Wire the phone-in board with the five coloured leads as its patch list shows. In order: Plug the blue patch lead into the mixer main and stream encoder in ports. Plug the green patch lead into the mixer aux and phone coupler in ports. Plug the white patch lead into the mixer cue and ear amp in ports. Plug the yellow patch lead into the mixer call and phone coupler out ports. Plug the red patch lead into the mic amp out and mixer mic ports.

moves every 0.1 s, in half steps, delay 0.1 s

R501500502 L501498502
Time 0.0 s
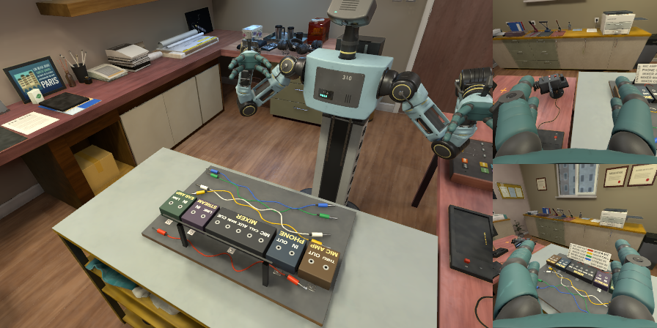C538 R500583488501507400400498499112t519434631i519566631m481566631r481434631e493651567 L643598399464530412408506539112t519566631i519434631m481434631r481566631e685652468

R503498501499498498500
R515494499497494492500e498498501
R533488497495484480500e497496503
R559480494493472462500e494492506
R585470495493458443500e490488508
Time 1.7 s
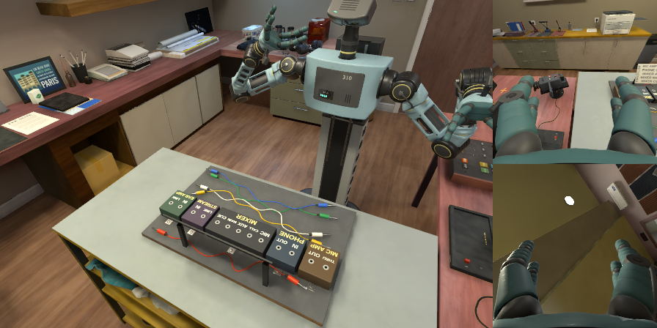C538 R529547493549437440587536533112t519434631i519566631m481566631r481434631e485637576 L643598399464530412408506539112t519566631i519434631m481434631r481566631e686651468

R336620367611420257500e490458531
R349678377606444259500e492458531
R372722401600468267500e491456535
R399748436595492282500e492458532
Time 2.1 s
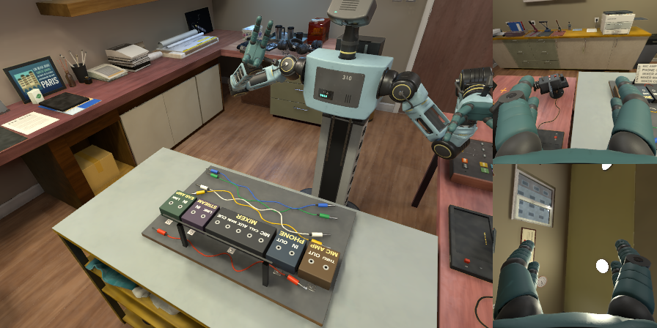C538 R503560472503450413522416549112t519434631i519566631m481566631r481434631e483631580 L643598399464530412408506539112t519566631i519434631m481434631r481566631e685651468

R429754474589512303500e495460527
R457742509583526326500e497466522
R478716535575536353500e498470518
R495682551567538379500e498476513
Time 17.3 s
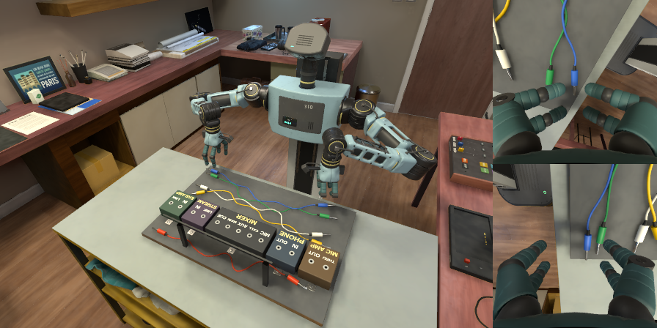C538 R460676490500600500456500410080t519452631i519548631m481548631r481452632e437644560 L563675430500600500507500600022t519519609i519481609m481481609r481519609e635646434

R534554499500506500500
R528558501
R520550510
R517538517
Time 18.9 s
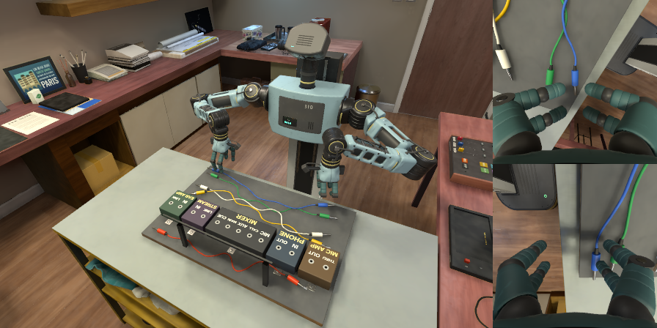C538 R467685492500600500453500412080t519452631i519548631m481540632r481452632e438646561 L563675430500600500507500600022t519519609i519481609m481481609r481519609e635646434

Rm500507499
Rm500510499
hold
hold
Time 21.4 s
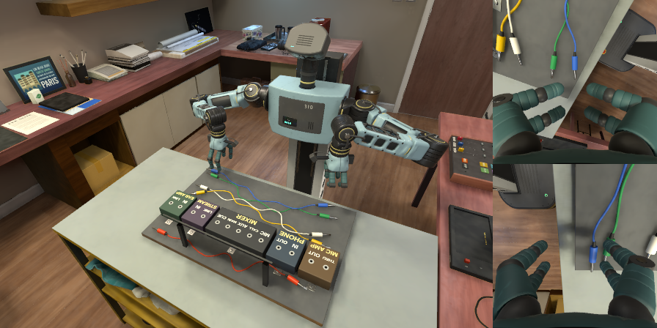C538 R465681491500600500454500411078t519454630i519548631m481548631r481452631e437646559 L569664430500600500507500600026t519521609i519479609m481479609r481521609e641634435

R508536510
R511522519
R513510525
R513504525
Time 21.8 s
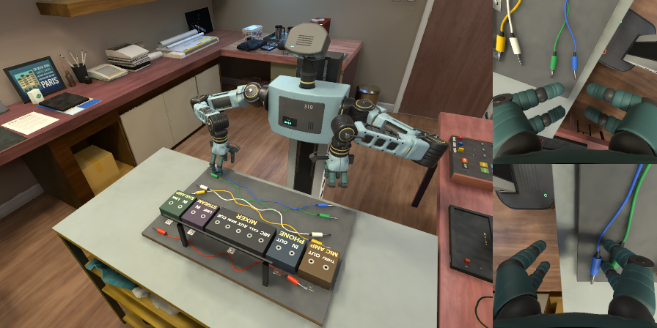C538 R467688492500600500454500411080t519452631i519548631m481549631r481452631e438648561 L569664430500600500507500600026t519521609i519479609m481479609r481521609e641634435

R511500519
R507498514
hold
R501498504
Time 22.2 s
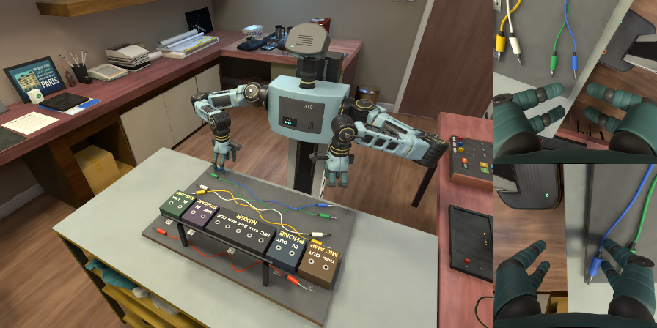C538 R468689495500600500454500411080t519452631i519548631m481549631r481452631e438646564 L569664430500600500507500600026t519521609i519479609m481479609r481521609e641634435

R499492496
R495486491
R491476482
R488470477
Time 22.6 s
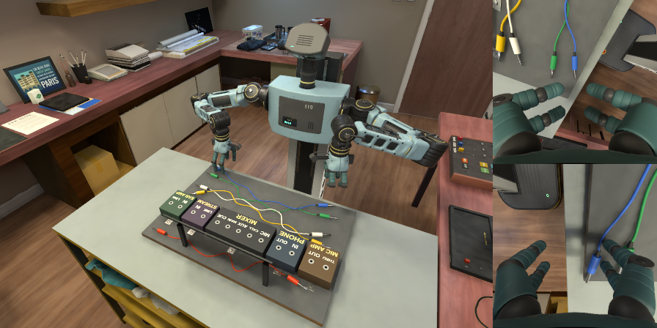C538 R468688494500600500454500411080t519452631i519548631m481548631r481452631e438646563 L569664430500600500507500600026t519521609i519479609m481479609r481521609e641634435

R491474480
hold
hold
hold
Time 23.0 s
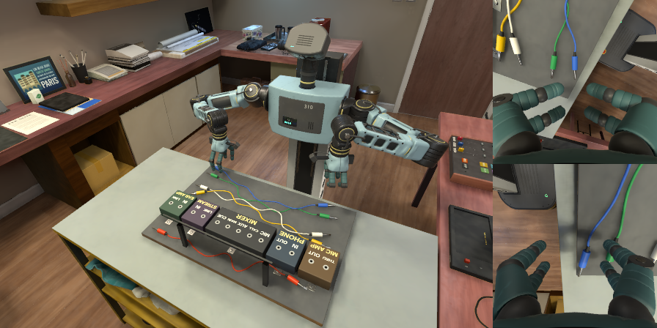C538 R466684491500600500454500411080t519452631i519548631m481548631r481452631e438647559 L569664430500600500507500600026t519521609i519479609m481479609r481521609e641634435

hold
R499502498500504500500t500505499i500495498m500494498r500506498 L499508503t500499500
R498504494500508500500t500513489i500487487m500487487r500514487 L492518503t500497498i500504498m500504498r500496498
R493510487500518500500t500515485i500485485m500485485r500515485 L484540503t500499500i500501500m500501500r500499500
R491518482498528501500t500514484i500485484m500485484r500514484 L473560503t500496498i500506497m500506497r500494497
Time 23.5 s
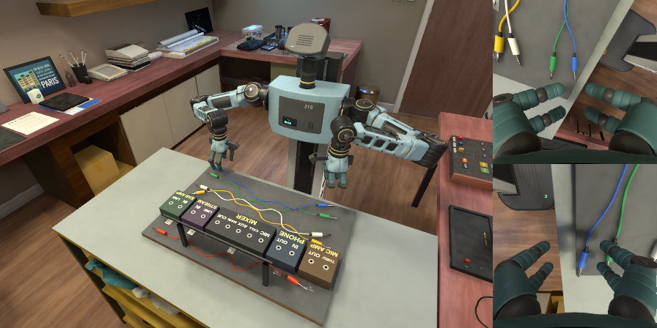C538 R466684491500600500453500412069t519458628i519543628m481542628r481458628e438648559 L568665430500600500507500600024t519520609i519480608m481480609r481520608e641634435

R490532478498534501500t500510488i500489488m500489488r500510488 L463586504t500500501i500500501m500500501r500500501
R490544478498534501500t500509492i500491491m500491491r500509491 L457604505
R493546486500524500500t500508496i500492495m500492495r500508495 L459610504501502502500t500501501
R495540493t500501500i500500499m500499500r500501500 L465604504
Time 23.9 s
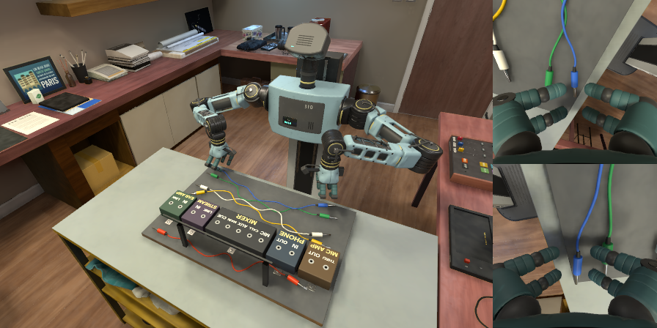C538 R464690487500600500438500422034t519475610i519525611m481525610r481474610e438650557 L562679430501600500507500600021t519519609i519482608m481482608r481518608e637639433

R499526498t500505497i500493496m500493496r500507496 L479584505
R503516501t500503499i500496499m500496499r500504499 L489562504
R503508501t500506497i500491495m500491495r500509495 L497538503498500501500
Rt500501501i500499501m500499501r500501501 L501524502
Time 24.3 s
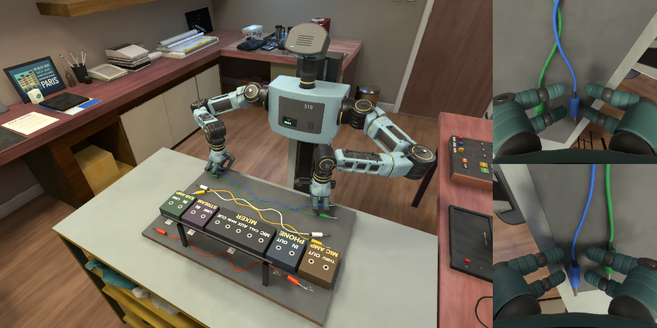C538 R464694486500600500435500424025t519480608i519521608m481520608r481480608e439652557 L559691430500600501508499600021t519519609i519482609m481482609r481519609e635644433

Rt500504498i500493497m500493497r500507497
Rt500499502i500502502m500502502r500498502
Ri500502502
hold
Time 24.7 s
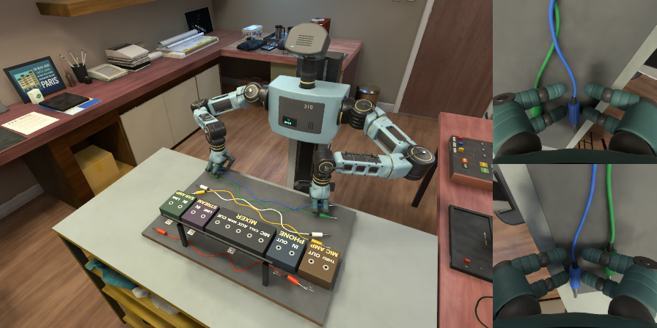C538 R464694486500600500435500424018t519482608i519516607m481516607r481484607e439652557 L559694430500600500508500600021t519519609i519481609m481482609r481519609e635646433

hold
hold
hold
hold
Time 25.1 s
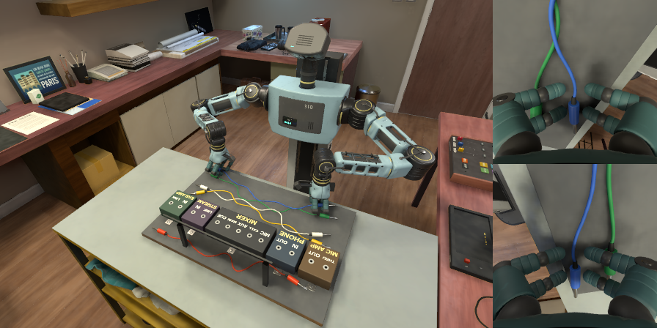C538 R464694486500600500435500424021t519481609i519519609m481519609r481481609e439652557 L559694430500600500508500600021t519519609i519481609m481482609r481519609e635646433

hold
hold
hold
R501500502t500501500i500499500m500499500r500501500 L500500500t500499500i500501500m500501500r500499500
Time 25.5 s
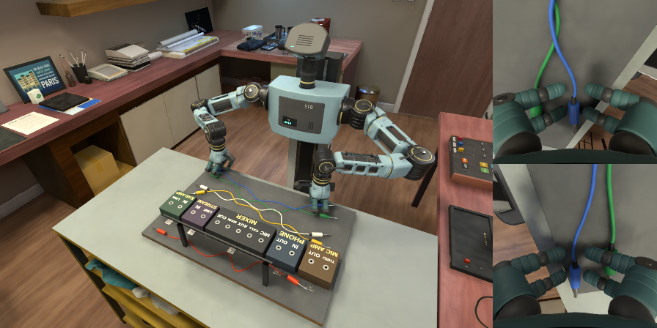C538 R464694486500600500435500424021t519481609i519519609m481519609r481481609e439652557 L559694430500600500508500600021t519519609i519481609m481482609r481519609e635646433

R501506502t500505500i500495500m500495500r500505500 L502506499500498500500t500495500i500505500m500505500r500495500
R501510504500498500500 L502510499500494500500
R501510504t500505500i500495500m500495500r500505500 L502512499t500495500i500505500m500505500r500495500
R501510502t500505500i500495500m500495500r500505500 L502512499t500495500i500505500m500505500r500495500
Rt500505501m500500501r500502501 Lm500500501r500500501
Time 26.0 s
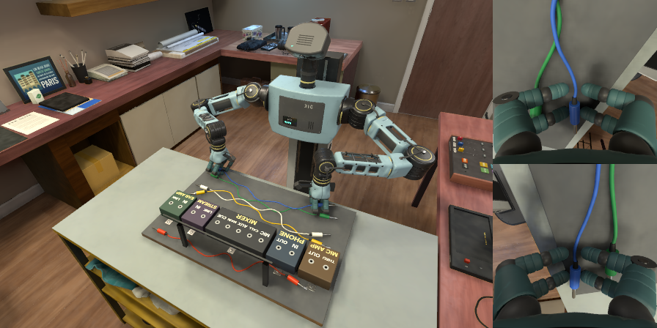C538 R464695486500600500436500424013t519486609i519515609m481515608r481485608e439652557 L559695430500600500506500600012t519514609i519486608m481486608r481515608e635646433

Rt500505501i500495501r500499501 Lt500496501i500504501
Rt500505500i500495500 Lt500496501i500504501
Rt500505500i500495500 Lt500496501i500504501m500499501r500501501
Rt500505501i500495501 Lt500496501i500504501
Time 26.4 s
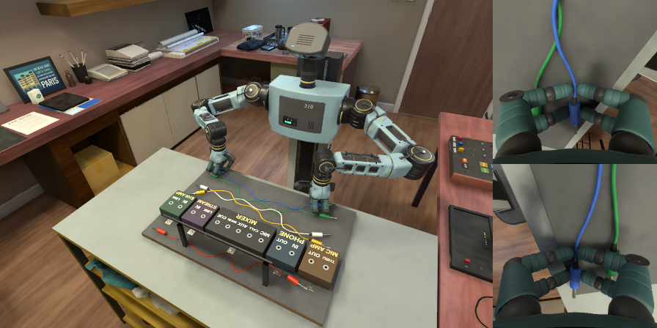C538 R464695487500600500436500423002t519492609i519509609m481514608r481486608e439652557 L559695430500600500505500600003t519509608i519490608m481486608r481514608e635646433

Rm500501501 Lt500495501i500504501
Rt500499500i500497500 Li500505501
Rt500505496i500491494m500491495r500509495 Lt500499500i500505500
Rt500511490i500484485m500483487r500517487 Lt500497498i500505497m500505498r500495498
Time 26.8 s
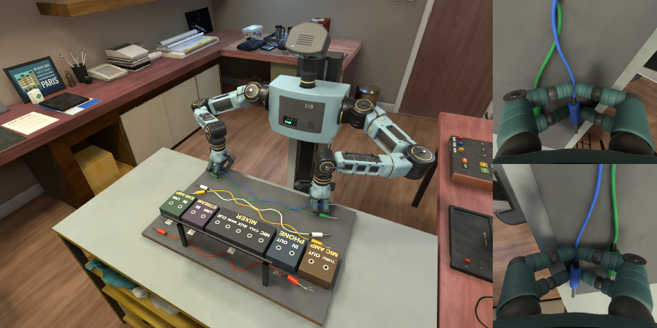C538 R464695487501600499436500423000t519493610i519508610m481515609r481485609e439652558 L559694431499600500505500600000t519507610i519492609m481485609r481515609e635646433

Rt500514487i500480480m500479481r500521481 Lt500491493i500512490m500513491r500487491
Rm500480483r500519483 Lt500487488i500518482m500519483r500480483
Rt500512490i500482483m500481484 Lt500486488i500519481m500520483r500480483
Li500517483m500519484r500481484
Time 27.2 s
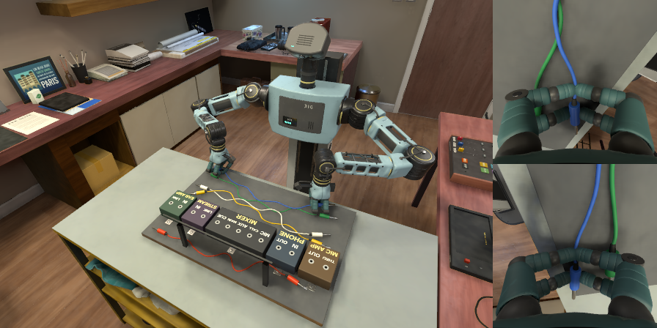C538 R464695486500600500436500423000t519495607i519506607m481512607r481488607e439652557 L559695430500600500505500600000t519506608i519494608m481488607r481512607e635646433

hold
R501500502 L503500501
R501492502 L503492501
R501472502 L500472500t500489490e503486497
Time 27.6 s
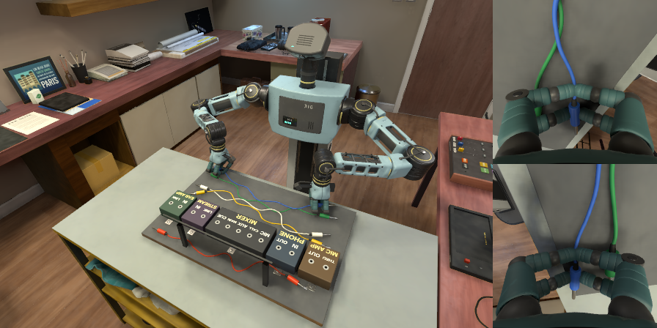C538 R464695486500600500436500423000t519496607i519505607m481512607r481488607e439652557 L559695430500600500505500600000t519505607i519495607m481488607r481512607e635646433

R503448501498500501500 L498446501499500503500e498474494
R500426494491508499500 L485422499495496510500r500482484
R496414482482518498500 L466408495491490522500
R492418467473530495500 L445410488487484534500
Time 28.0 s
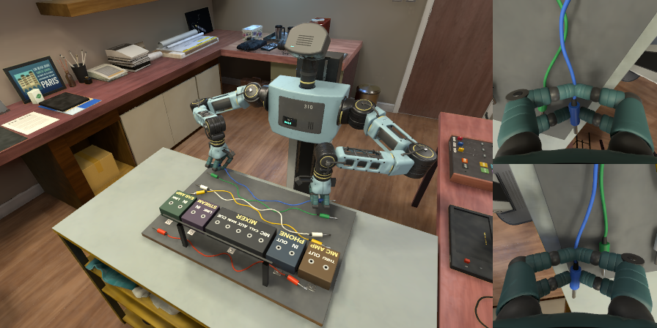C538 R464687486500600498434499425000t519496607i519506607m481512607r481489607e438650557 L557687430498600499504501600000t519505607i519495607m481488607r481512607e635643433

R489432457464540496500m500481483 L426420482482480546500
R489446451460544495500 L415432481478476552500
R489456451458546494500 L410438481478476557500
R490458448456546494500 L408442480476474557500
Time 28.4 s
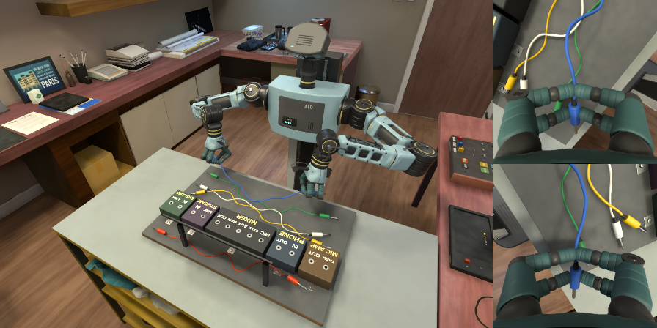C538 R462677478500598479420488441000t519496607i519506607m481512607r481489607e437648558 L545674427475596488491510599000t519505607i519495607m481488607r481512607e634640432

R488460449455548493500 L407444478476476559500
R488460449455548493500 L405448476476476559500
R490460448455548493500 L401454473477478561500
R490460446456546494500 L396462469478482563500
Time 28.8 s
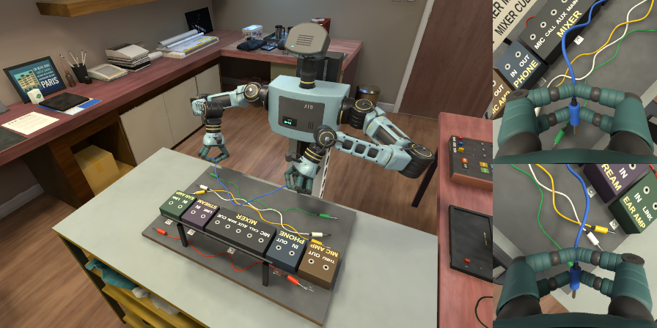C538 R460670469496590457407480468000t519496607i519506607m481512607r481489607e438646560 L530665422450582471474517595000t519505607i519495607m481488607r481512607e631641431

R490460446456546494500 L394470463478484565500e465536497
R489464440451542494500e502512493 L390480458478488565500
R488466436449540495500e502516489 L386486453478490565500
R485472427444532497500 L385494450478492565500
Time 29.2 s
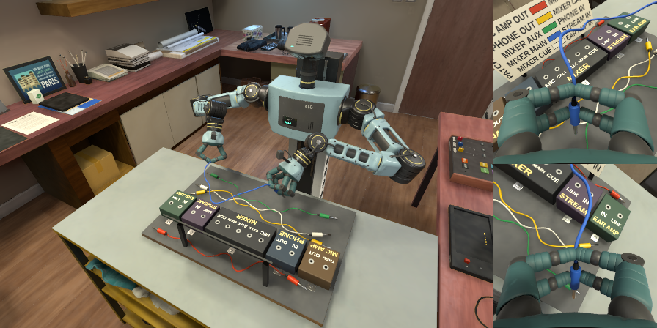C538 R458664460485578439402479497000t519496607i519506607m481512607r481489607e438647560 L512660416429557458459516590000t519505607i519495607m481488607r481512607e625646430

R482478419442526497500 L383496450478492565500
R479484412439520500500 L383500450478494565500
R476490409437514501500 L383502450478494565500
R476492407434510504500 L394512453481494553500
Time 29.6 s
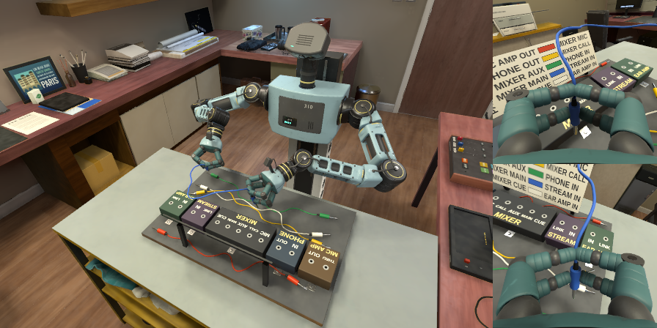C538 R455660448477559423403483516000t519496607i519506607m481512607r481489607e439652557 L495658408418529451452511587000t519505607i519495607m481488607r481512607e615658432

R475494405434508506500 L409524458486496539500
R476496402434506506500 L429532466491498522500
R476500402434506506500e556598448 L448534474e439538537
R477510406445506507500e562592442 L466528482
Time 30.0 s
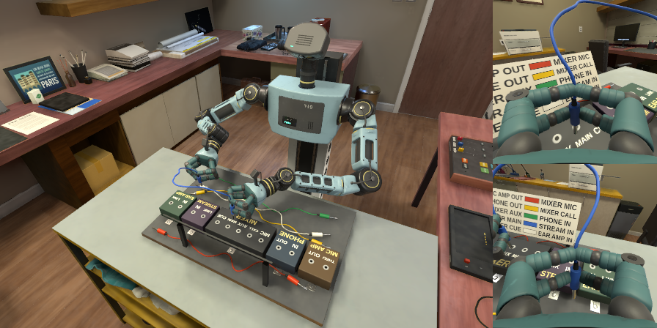C538 R449658430471525407404490527000t519496607i519506607m481512607r481489607e443664552 L478660400415504448448505585000t519505606i519495607m481488607r481512607e601671439

R481522416462504505500e557574440 L479520488
R484530429478502504500e548552445
R487530445e533532454 L497504497
R491524463e522518467
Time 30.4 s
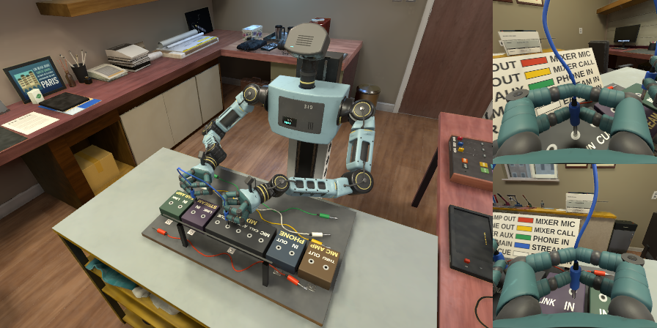C538 R446660417469504405405495531000t519496607i519506607m481512607r481489607e452676543 L474663398415503448448505585000t519505606i519495607m481488607r481512607e595674442

R496518476e513510476
R498510488e508504487
R500504494e504502492
Re502500495
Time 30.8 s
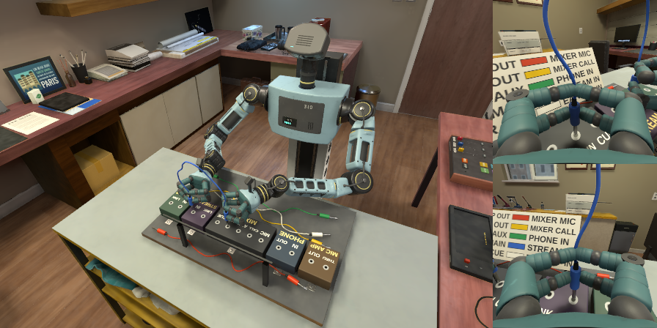C538 R445663412469503405405495531000t519496607i519506607m481512607r481489607e455678539 L474664398415503447448505585000t519505606i519495607m481488607r481512607e595674442

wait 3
R503500501 L503500501
R503504503 L503502501
R503508503 L503506501
R503510503i500482482 L501510502
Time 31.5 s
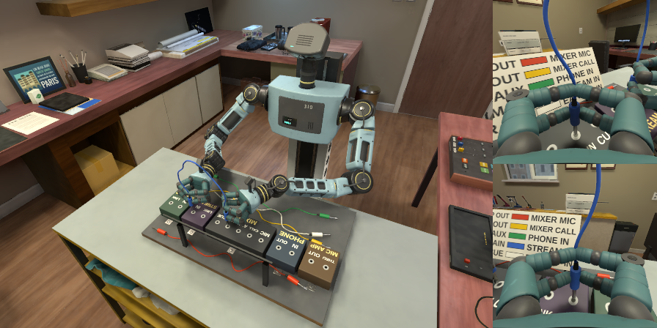C538 R445663412469503405405495531000t519496607i519506607m481512607r481489607e455678539 L474664398415503447448505585000t519505606i519495607m481488607r481512607e595674443

R503514501 L501514502
R503518501 L503518501
R503522501 L504522501
R503524501 L504524501
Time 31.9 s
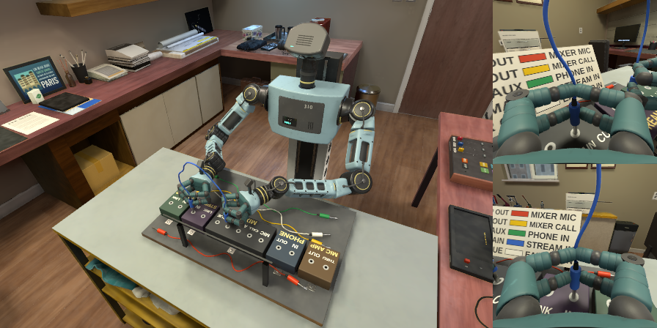C538 R445666412469503405405495531000t519496607i519506607m481512607r481489607e456680540 L473666398415502448448505585000t519505607i519495607m481488607r481512607e595675444

R503524501 L503524501
R503524501 L503524501
R503524501e509510501 L503526501
R503526501e509510501 L503526501
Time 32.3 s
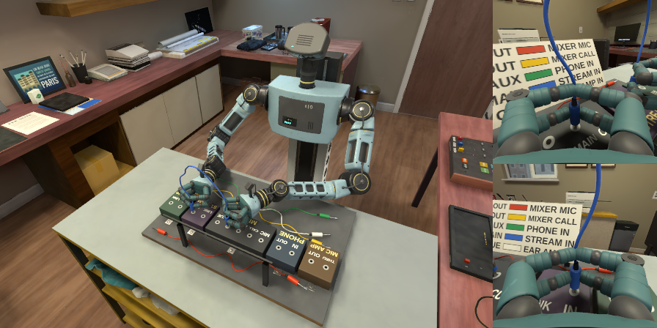C538 R445670412469503405405494531000t519496607i519506607m481512607r481489607e458682540 L474670398415502448448505585000t519505606i519495607m481488607r481512607e594677446

R501526502e509508501 L503526501
R501524502e509510501 L503524501
R501518502e509508501 L503518501
Re506506500 Le495514517
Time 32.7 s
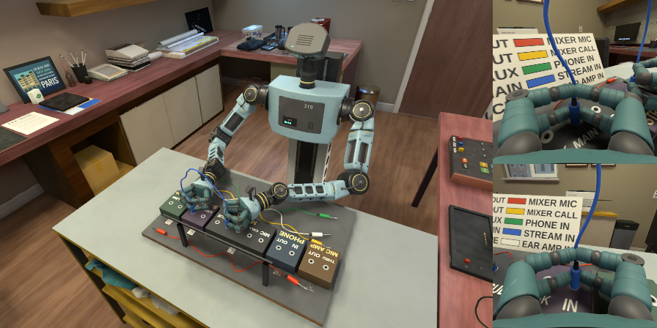C538 R445673412469503405405494531000t519496607i519506607m481512608r481489607e459683540 L474672398415502448448505585000t519505607i519495607m481488607r481512607e594679447

hold
R500514500r500518484
L502514499
hold
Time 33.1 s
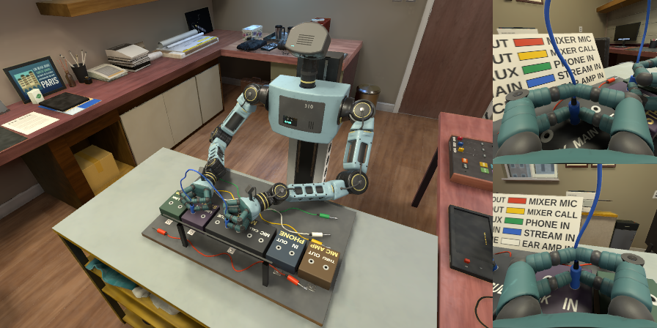C538 R445673412469502405405494531000t519496607i519506607m481512608r481489607e460683540 L474673398415502448448506585000t519505606i519495607m481488608r481512607e593680448

hold
R500508500i500482483 L502510499t500489491i500517484
R501504502t500505495i500488489m500485488r500513490 L502504499t500494495i500511490m500514489r500487490
R501500502t500494500i500502498m500497497r500502498 L503502501t500505500i500497498m500503497r500498497
R501498504t500487502i500512501m500505501r500493502 L505500502t500513502i500487502m500494501r500506501
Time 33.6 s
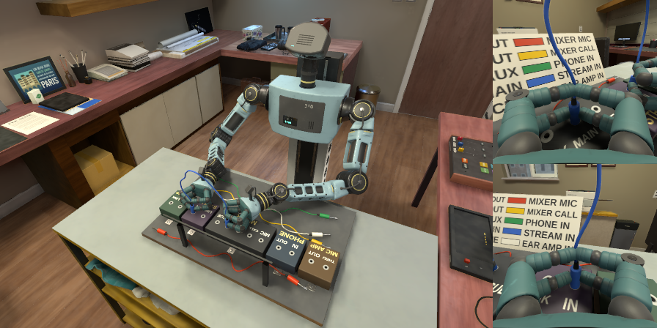C538 R445673412469503405405494531000t519496607i519506608m481512608r481489607e459683540 L474673398415502448448506585000t519505607i519495607m481488608r481512607e593680448

R503498509t500486503i500514501m500507501r500492502 L508498506t500514503i500486503m500493502r500507502
R505496515t500489502i500513502m500507501r500492502 L514496510t500512503i500486503m500493502r500507502
R510492522t500496501i500506501m500504501r500496501 L520490514500498500500t500504501i500494501m500496501r500504501
R512490528i500501500m500501500r500499500e495498521 L528488518503496497500i500499500m500499500r500501500
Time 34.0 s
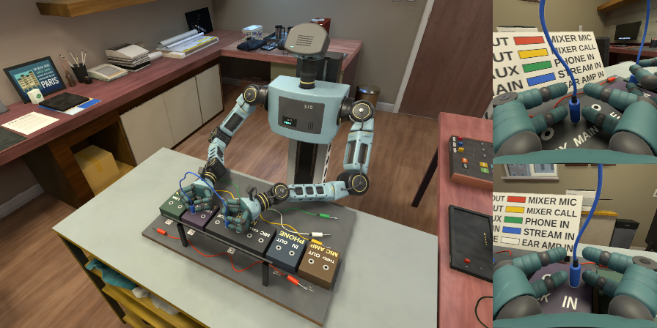C538 R445673413469503405405495531021t519481609i519518609m481518609r481482609e459683541 L474673398415503447448505585021t519519609i519482609m481482609r481518609e595680448

R515486541i500499500e487492536 L538484525507492489500
R518480557505496502500 L552478534513486483500
R519476572517488507500 L568466544522478473500
R522470579532478512500 L579456550529474462500t500499500e523466464
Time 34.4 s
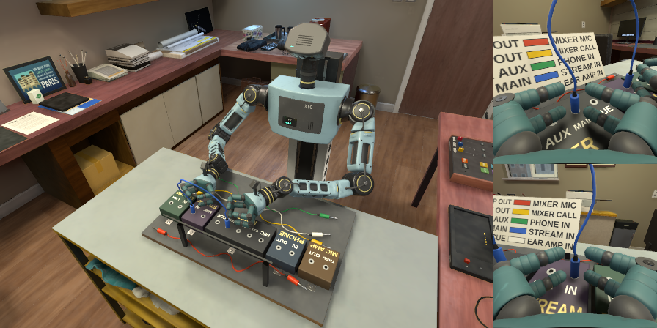C538 R447671419469503405405494531022t519481609i519519609m481520609r481480609e457682547 L480671401417508444445505583023t519520609i519481609m481480609r481519609e599680447

R518472581546470516500 L593456548529482451500e524450453
R515474578553466519500 L604462542528496441500e533438448
R511476574558464520500 L614472530522514437500e552430450
R509476573560462519500 L618478522520528436500e566426453
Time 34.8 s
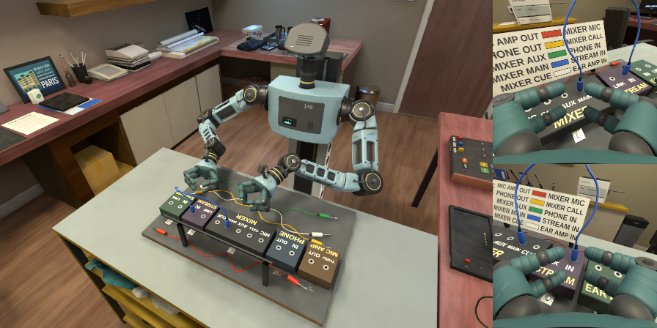C538 R450667429479517404403484518022t519481609i519519609m481520609r481480609e443663558 L491666407427530439437505577022t519519609i519481609m481481609r481519609e605674441

R509474573562462518500 L620482515516540437500
R509474573560462519500 L619484513517544439500
R513478572560460519500 L620488510517546439500
R515486571560460519500 L618494511517546439500
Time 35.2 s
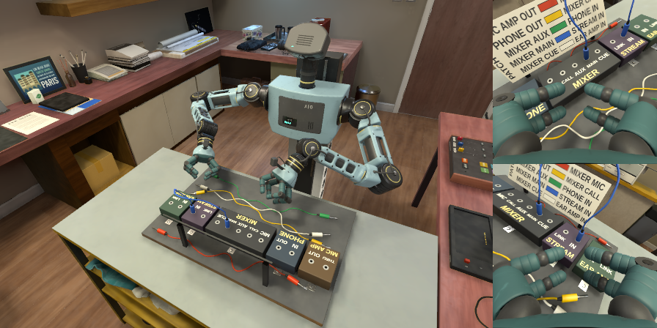C538 R451664442495549413405471489022t519481609i519519609m481520609r481480609e438643565 L512663411436562455456518588022t519519609i519481609m481481609r481519609e616663434

R516496569559460517500 L618504511517544439500
R516504569559460517500 L618514511517544439500
R515514567560460519500 L618526511517544439500
R514522565560460519500 L616532510517546439500
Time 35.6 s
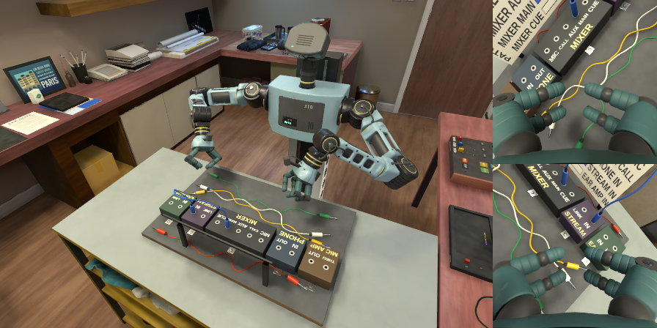C538 R453664454505574432413470461022t519481609i519519609m481520609r481480609e437639564 L531664413452584475485520597022t519519609i519481609m481481609r481519609e624654432

R513526566562460518500 L614538511517544441500e529464498
R512530564562460518500 L610538510517542441500e533452497
R512530564560462519500 L599536510516538448500e531448498
R513530561558462520500 L586530508512532456500e525454500
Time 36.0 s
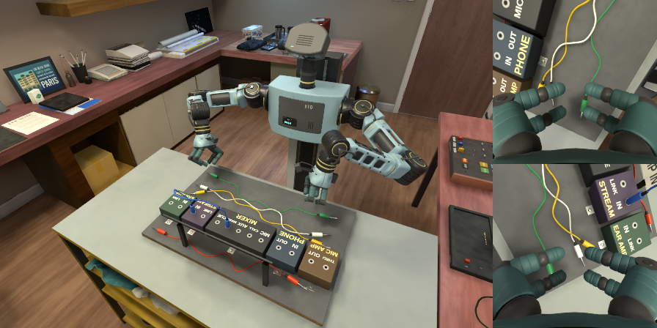C538 R455668463508590457425477438022t519481609i519519609m481520609r481480609e436640558 L547669415474596490511514598022t519519609i519481609m481481609r481519609e630649432

R513526555551468518500 L564522507510524467500e517468500
R510522547543472514500 L544514506507516476500e508476499
R508516533533480510500 L525508504
R504510524524486507500
